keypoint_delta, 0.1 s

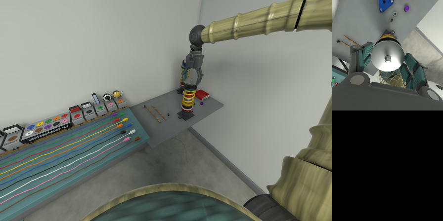R 157 321 639, 1 100 1, 83 0 -57, 80. Base. Camera 1342, 0 67 74, 100 0 0

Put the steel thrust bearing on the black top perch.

R500513499511500493490501508 B500500500
